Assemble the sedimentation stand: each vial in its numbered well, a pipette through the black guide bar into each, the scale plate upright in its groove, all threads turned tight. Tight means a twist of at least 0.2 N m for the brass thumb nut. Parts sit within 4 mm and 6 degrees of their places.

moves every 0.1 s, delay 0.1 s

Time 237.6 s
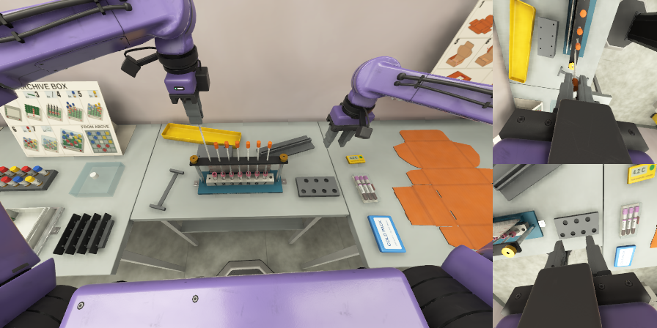C556 R566611347500600500600500505037e615544280 L466580340500600500503500400011e401534288 E497556

L501526500e495514507
L501538500e494519509
L501548500500500501500e494521510
L501550500e495521510
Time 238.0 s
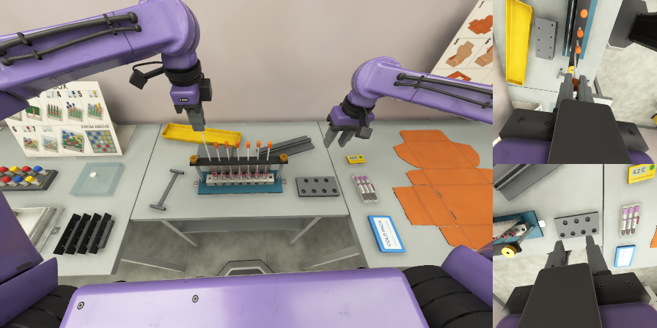C556 R566611347500600500600500505037e615544280 L466589340499600500503500400011e399539291 E497556

L501547499e495520509
L501541499e496518507
L501532499e497515506
L500524499
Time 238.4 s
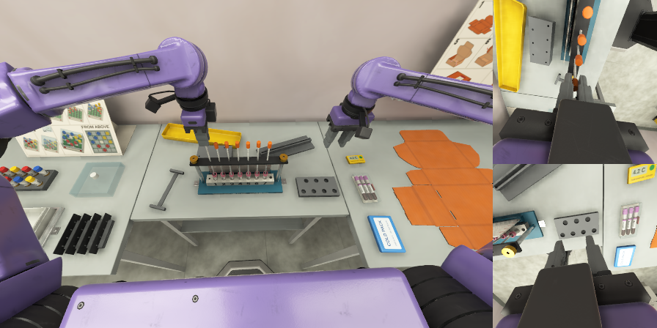C556 R566612347500600500600500505037e615544280 L467603340499600500503500400011e398545293 E497556

L500516499
hold
L500505500
hold
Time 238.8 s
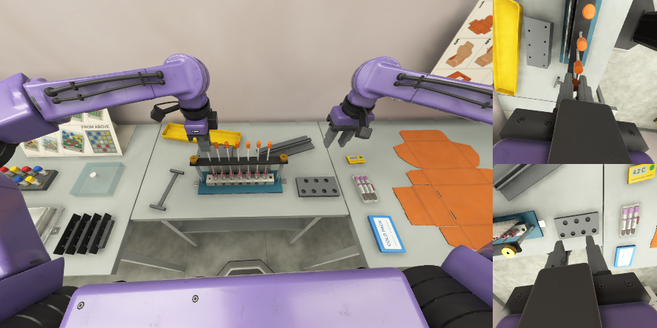C556 R566612347500600500600500505037e615544280 L467607339499600500503500400011e397547294 E497556

hold
L500501500
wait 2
R500500500500500500540 L500501500500500500510
R500500500500500500540 L500501500500500500509
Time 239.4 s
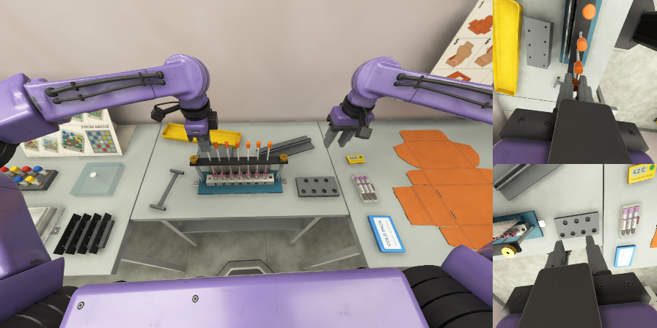C556 R566612347500600500600500505041e615544280 L467607340499600500503500400012e397547294 E497556

R500500500500500500540
R500500500500500500522
hold
hold
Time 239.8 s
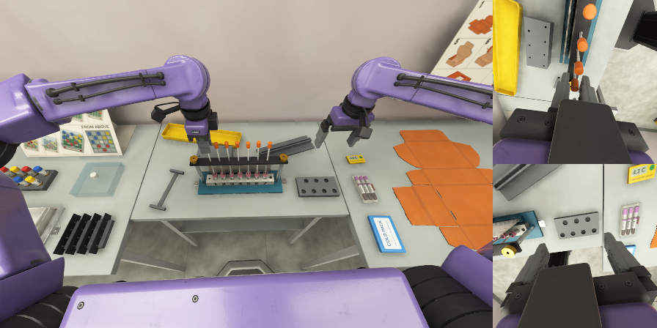C556 R566612347500600500600500505094e615544280 L467607339499600500503500400020e397547294 E497556

L500496500
L500491500
L498481500
L496468501
L488457503e497485489
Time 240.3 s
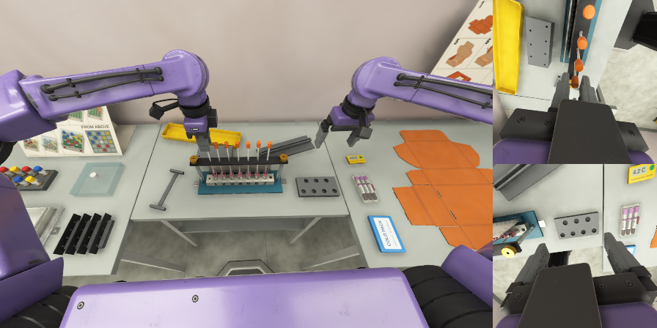C556 R566612347500600500600500505094e615544280 L466603340499600500503500400020e397545293 E497556

L478450505500500499500e492485485
L470452507500500499540e488488483
L466458508500500499540e487491484
L468468507500500499540
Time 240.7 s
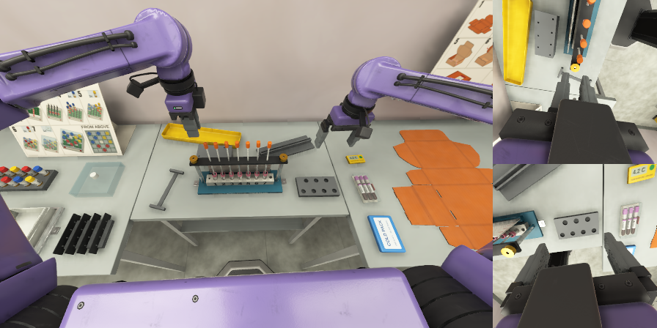C556 R566612347500600500600500505094e615544280 L459588341500600500503500400049e394540288 E497556

L474476506500500500540
L482485504500500500534
L490491503
hold
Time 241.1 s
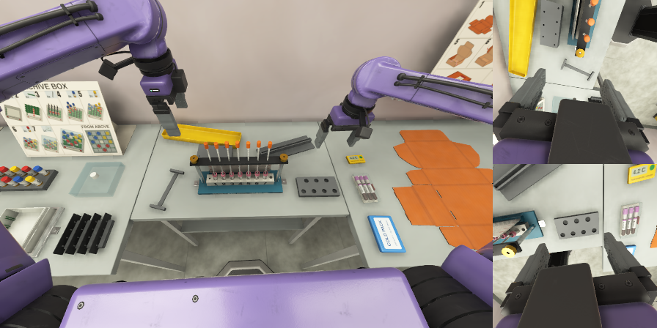C556 R566612347500600500600500505094e615544280 L452582343500600500503500400094e392539285 E497556

hold
hold
hold
hold
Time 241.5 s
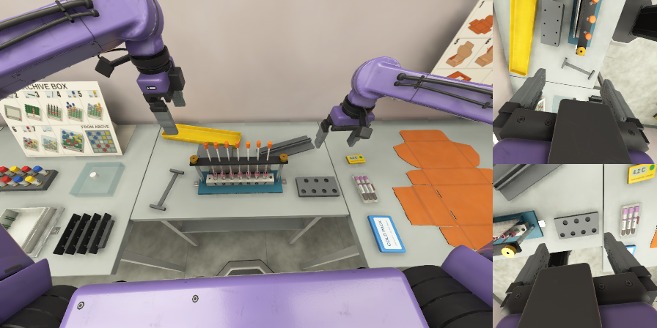C556 R566612347500600500600500505094e615544280 L452582343500600500503500400094e392539285 E497556

hold
hold
hold
hold
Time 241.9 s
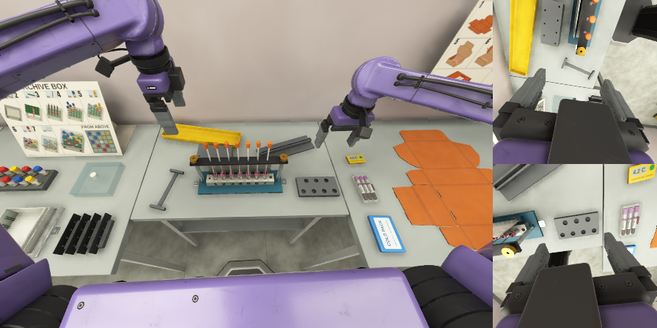C556 R566612347500600500600500505094e615544280 L452582343500600500503500400094e392539285 E497556

done
